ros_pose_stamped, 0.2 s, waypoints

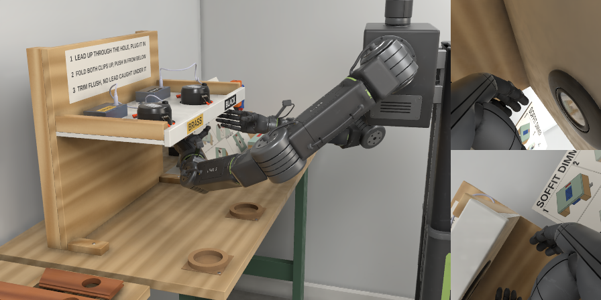R 497 -59 234, 61 76 23, 78 -63 -1, 81, tips 13 -19 99, 18 97 100, 3 98 101, -10 98 97, -24 95 80. L 576 38 222, -20 -89 40, -98 17 -10, 68, tips 13 1 104, 18 -79 105, 4 -80 105, -10 -80 102, -24 -80 90. Base. Camera 106 1460 588, 25 -93 -28, -97 -26 -1
right_pose: {position: {x: 0.4974, y: -0.0592, z: 0.2345}, orientation: {x: -0.562, y: -0.264, z: -0.705, w: 0.342}}
right_gripper: {position: 0.0806}
right_thumb: {thumb_x: 0.0128, thumb_y: -0.0187, thumb_z: 0.0989}
right_index: {index_x: 0.0179, index_y: 0.0969, index_z: 0.0997}
right_middle: {middle_x: 0.0034, middle_y: 0.0976, middle_z: 0.1011}
right_ring: {ring_x: -0.0104, ring_y: 0.0979, ring_z: 0.0973}
right_little: {little_x: -0.0238, little_y: 0.0952, little_z: 0.0804}
left_pose: {position: {x: 0.5758, y: 0.0376, z: 0.2220}, orientation: {x: 0.320, y: -0.443, z: 0.559, w: 0.624}}
left_gripper: {position: 0.0678}
left_thumb: {thumb_x: 0.0128, thumb_y: 0.0011, thumb_z: 0.1042}
left_index: {index_x: 0.0179, index_y: -0.0792, index_z: 0.1054}
left_middle: {middle_x: 0.0035, middle_y: -0.0796, middle_z: 0.1053}
left_ring: {ring_x: -0.0101, ring_y: -0.0797, ring_z: 0.1021}
left_little: {little_x: -0.0235, little_y: -0.0804, little_z: 0.0897}
base: {forward: 0.0000, left: 0.0000, turn_left: 0.000}

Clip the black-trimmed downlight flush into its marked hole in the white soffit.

right_pose: {position: {x: 0.4977, y: -0.0592, z: 0.2343}, orientation: {x: -0.563, y: -0.264, z: -0.705, w: 0.341}}
right_thumb: {thumb_x: 0.0128, thumb_y: -0.0189, thumb_z: 0.0988}
right_index: {index_x: 0.0178, index_y: 0.0967, index_z: 0.0998}
right_middle: {middle_x: 0.0033, middle_y: 0.0975, middle_z: 0.1015}
right_ring: {ring_x: -0.0100, ring_y: 0.0988, ring_z: 0.0967}
right_little: {little_x: -0.0238, little_y: 0.0952, little_z: 0.0806}
left_pose: {position: {x: 0.5724, y: 0.0337, z: 0.2418}, orientation: {x: 0.304, y: -0.387, z: 0.571, w: 0.657}}
left_gripper: {position: 0.0675}
left_thumb: {thumb_x: 0.0131, thumb_y: 0.0011, thumb_z: 0.1043}
left_index: {index_x: 0.0186, index_y: -0.0792, index_z: 0.1054}
left_middle: {middle_x: 0.0028, middle_y: -0.0793, middle_z: 0.1052}
left_ring: {ring_x: -0.0102, ring_y: -0.0796, ring_z: 0.1022}
left_little: {little_x: -0.0236, little_y: -0.0810, little_z: 0.0893}
base: {forward: 0.0000, left: -0.0002, turn_left: 0.000}
